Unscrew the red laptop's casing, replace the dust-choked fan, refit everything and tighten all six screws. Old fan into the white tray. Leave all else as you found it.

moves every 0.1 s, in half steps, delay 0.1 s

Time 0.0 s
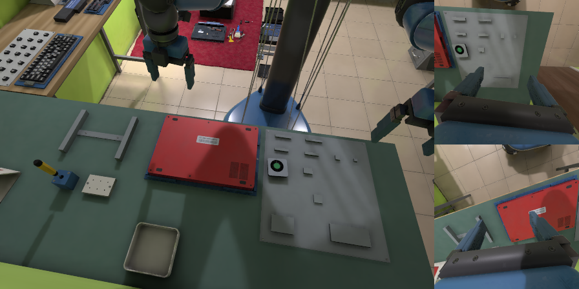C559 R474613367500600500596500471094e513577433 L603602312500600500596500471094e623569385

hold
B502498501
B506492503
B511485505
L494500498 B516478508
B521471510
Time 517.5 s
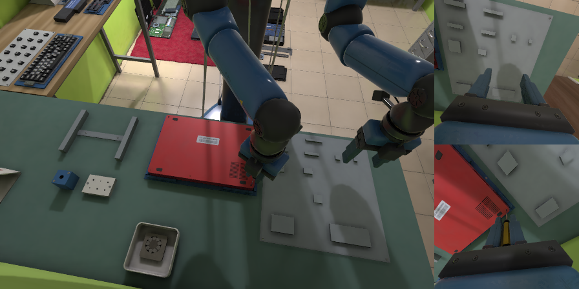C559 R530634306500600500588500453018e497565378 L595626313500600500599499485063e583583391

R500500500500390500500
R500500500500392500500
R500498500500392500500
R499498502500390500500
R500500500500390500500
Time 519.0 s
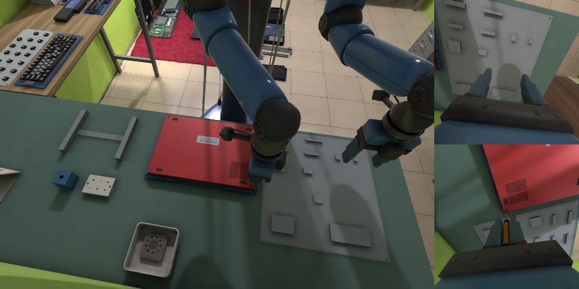C559 R530635306501600499543500590018e497565378 L595626313500600500599499485063e583583391

R499504502502610501500
R499504502500612500500
R499504502500612500500
R497504501502610501500
R497504501502610501500
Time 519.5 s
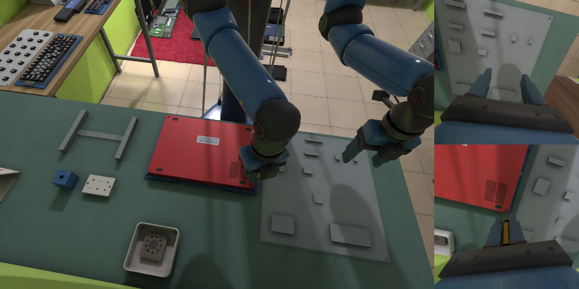C559 R530635306500600500600500508018e497564378 L595626314500600500599499485063e583583391

R499504502500612500500
R499504502500610500500
R499504502500610500500
R499504502500610500500
R499504502500610500500
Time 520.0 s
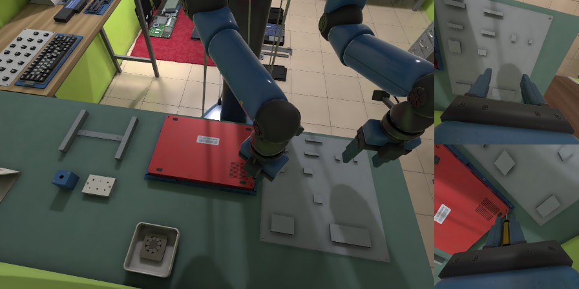C559 R530635306500600500565500424018e497564378 L595626313500600500599499485063e583583391

R500504500500610500500
R500504500500612500500
R499504502500610500500
R499504502500610500500
R499504502500610500500
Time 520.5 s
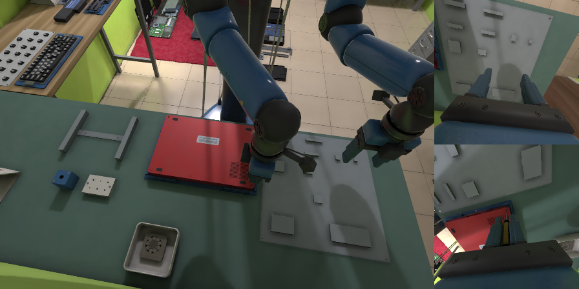C559 R530635306500600500467500406018e497564378 L595626313500600500599499485063e583583391

R500504500500602500500
R500504500500564500500
hold
R499504502500504500500
hold
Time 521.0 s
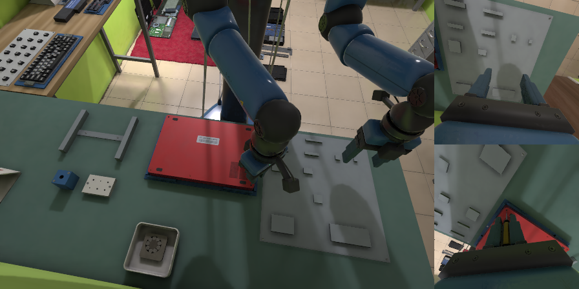C559 R530635306500600500420500441018e497564378 L595626313500600500599499485063e583583391

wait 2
R500500500
R500494500500492500500
R500494500500454500500
R500498500500412500500
R500500500501394498500
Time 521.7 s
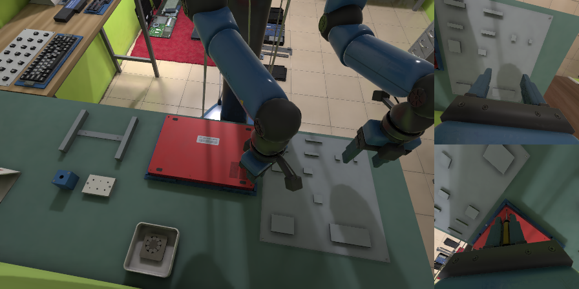C559 R530634306500600500436499423018e497565378 L595626313500600500599500485063e583583391

R500498500501392498500
R498498499500390500500
R498500499500390500500
R500500500500392500500
R502498501500392500500
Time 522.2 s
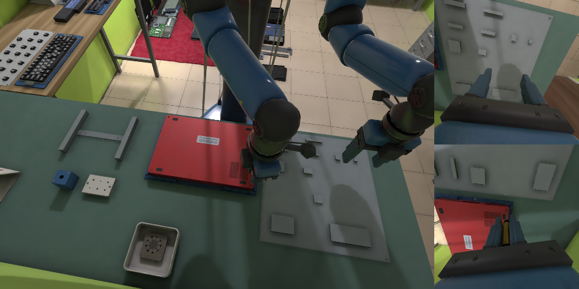C559 R529634306500600500534500406018e497565378 L595626313500600500599499485063e583583391

R502498501500390500500
R500500500500390500500
R500502500500390500500
R500502500500400500500
R500502500500438500500
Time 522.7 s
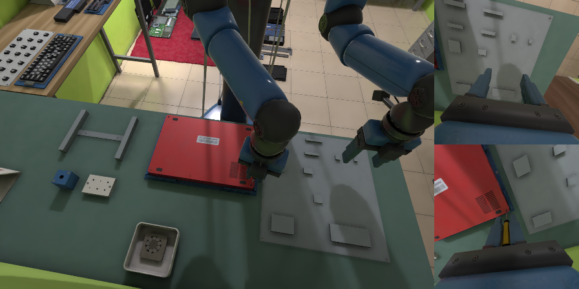C559 R530635306500600500598500482018e497564378 L595626313500600500599499485063e583583391

R500504500500486500500
R499504502500542500500
R499504502500588500500
R499504502500608500500
R499504502500610500500
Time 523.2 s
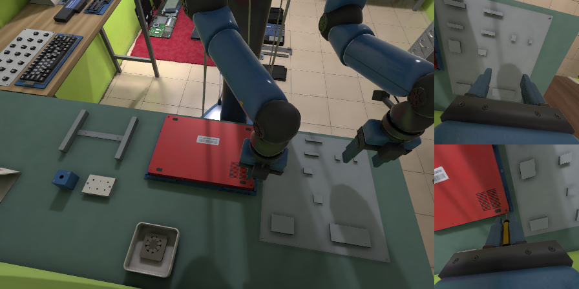C559 R530635306500600500594500467018e497564378 L595626313500600500599499485063e583582391

R499504502500612500500
R499504502500612500500
R499504502500612500500
R499504502500610500500
R499504502502610501500
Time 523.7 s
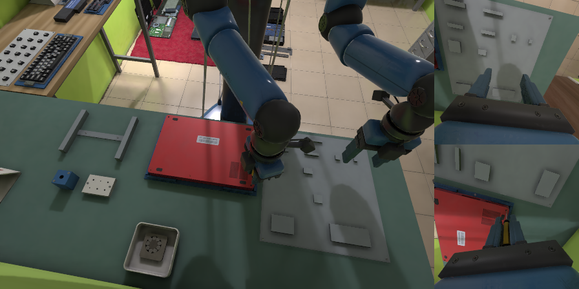C559 R530635306500600499509499400018e497564378 L595626313500600500599499485063e583583391

R499504502502612501500
R499504502500612500500
R499504502500604500500
R499504502500564500500
R499504502500524500500
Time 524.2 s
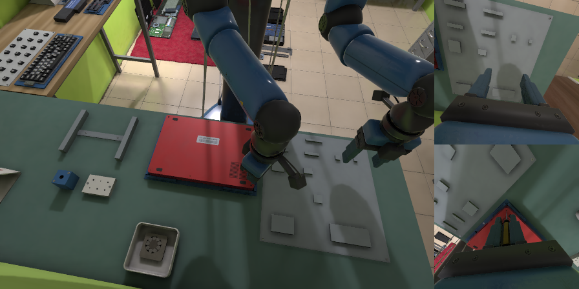C559 R530635306500600500422500437018e497564378 L595626313500600500599499485063e583583391

hold
hold
R497500501
R497494501500492500500
R500494500500452500500
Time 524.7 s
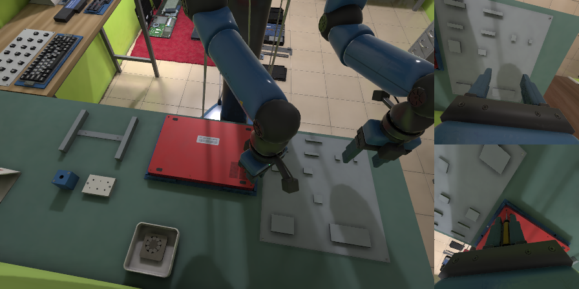C559 R529634306500600500421500439018e497565378 L595626313500600500599500485063e583583391

R500498500500412500500
R500500500500396500500
R500498500500392500500
R500498500500390500500
R500500500500390500500
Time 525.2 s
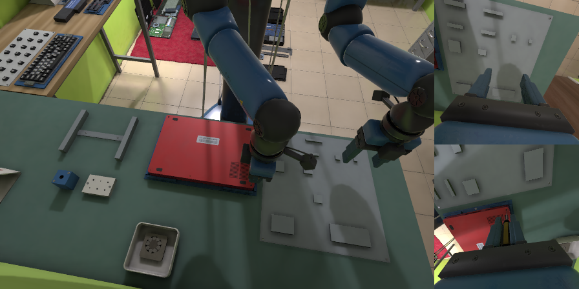C559 R529634306500600500504500400018e497565378 L595626313500600500599499485063e583583391

R499500502500392500500
R500498500500392500500
R500500500500390500500
R500500500500390500500
R500500500500392500500
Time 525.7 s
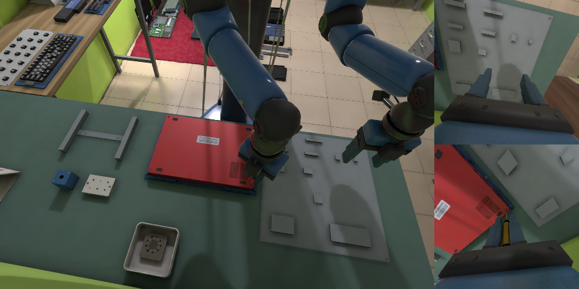C559 R529634306500600500588500453018e497565378 L595626313500600500599499485063e583583391

R500502500500398500500
R500504500500436500500
R500504500500486500500
R499504502500544500500
R499504502500588500500
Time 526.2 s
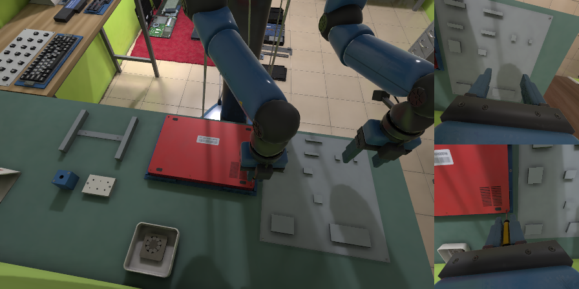C559 R530635305500600499599500485018e497564378 L595626313500600500599499485063e583582391

R499504502502606501500
R499504502502610501500
R499504502500612500500
R499504502500612500500
R499504502500612500500
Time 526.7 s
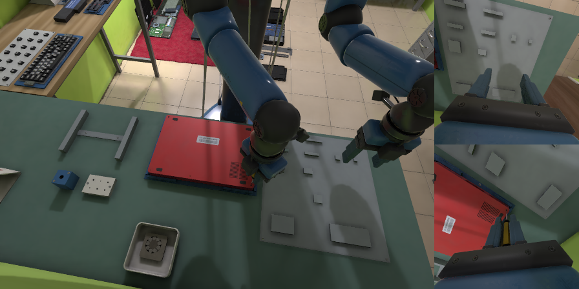C559 R530635306500600500539500408018e497564378 L595626313500600500599499485063e583583391

R499504502500612500500
R499504502500610500500
R499504502500610500500
R499504502500612500500
R500504500500604500500
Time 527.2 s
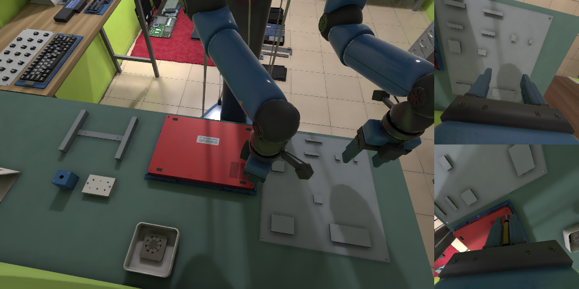C559 R529635306500600500448500414018e497565378 L595626313500600500599499485063e583583391

R500504500500564500500
hold
R499504502500504500500
hold
hold
R500500500
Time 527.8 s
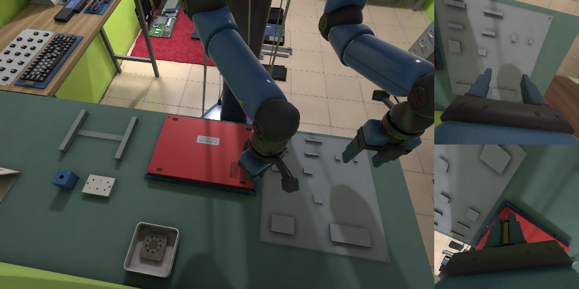C559 R529635306500600499420500440018e497565378 L595626313500600500599499485063e583583391

R500496500
R500490500
R496484499500496500500
R478480500500476500500
R455478499500454500500
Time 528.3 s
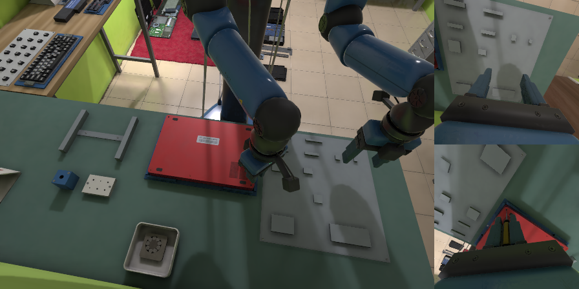C559 R529633306500600500420500439018e497565378 L595626313500600500599500485063e583583391

R434486499500438500500
R418496500502428501500
R413500497502424501500
R413500497500424500500
R413500497500424500500
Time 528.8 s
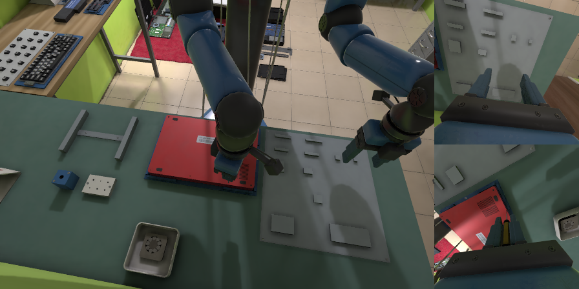C559 R508630305500600500475500403018e486570382 L595626313500600500599500485063e583583391

R412500499499424502500
R414500500499422502500
R414500500500422500500
R413500497500424500500
R413500497500424500500
